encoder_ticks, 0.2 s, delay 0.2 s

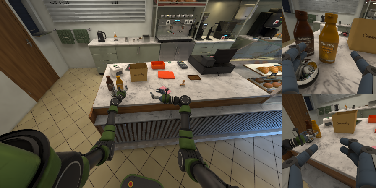R joints -3 25 88 84 -87 34, 703 17 187, 66 73 -18, 73 -68 -9, 52, tips 0 -35 145, 12 34 147, -12 34 147. L joints 13 19 79 68 -29 26, 804 371 96, 89 45 -8, 45 -89 0, 105, tips 0 62 145, 12 -60 147, -12 -60 147. Torso joints 607. Camera 116 17 717, 71 14 -69, 20 -98 0
2015,2334,3045,3001,1059,2430,52,0,-35,145,12,34,147,-12,34,147,2196,2267,2943,2822,1721,2346,105,0,62,145,12,-60,147,-12,-60,147,607

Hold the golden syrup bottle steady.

2016,2334,3046,3002,1058,2430,52,0,-35,145,12,34,147,-12,34,147,2195,2285,2910,2835,1737,2329,105,0,62,145,12,-61,146,-12,-61,146,607
